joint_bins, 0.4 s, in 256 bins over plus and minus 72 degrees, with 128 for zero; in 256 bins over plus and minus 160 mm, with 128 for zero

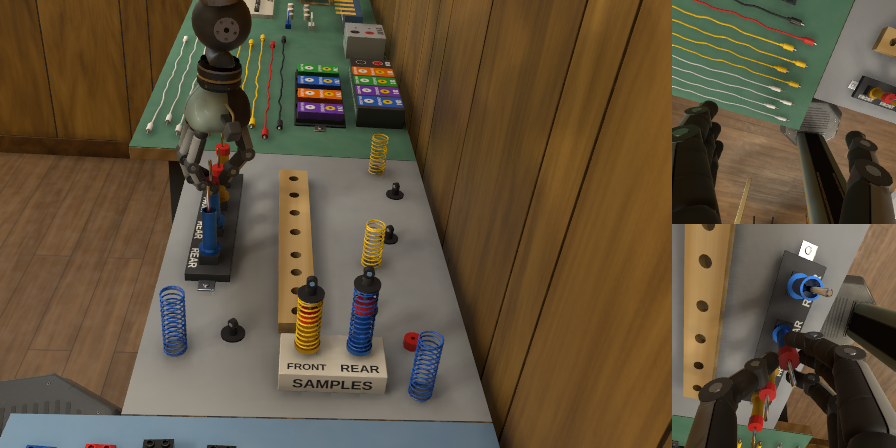R joints 112 24 -123 120 -60 10 -8, 421 -110 928, -5 -1 -100, -98 -17 5, 17, tips 0 -13 143, 23 9 144, 0 21 147, -23 8 144. L joints 140 49 -130 123 -74 26 -114, 445 276 1079, 0 0 -100, 0 -100 0, 126, tips 0 76 145, 23 -74 147, 0 -74 147, -23 -74 147. Torso joints 750. Base. Camera 312 -1001 1451, 27 79 -55, 96 -27 8

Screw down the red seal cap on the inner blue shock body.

123 134 134 130 124 124 204 4 128 128 128 128 128 128 128 126 128 128 127 128 128 128 128 128 128 128 128 255 128 128 128 128 128 128 128 128 128 128 128 128 128 128 128 128
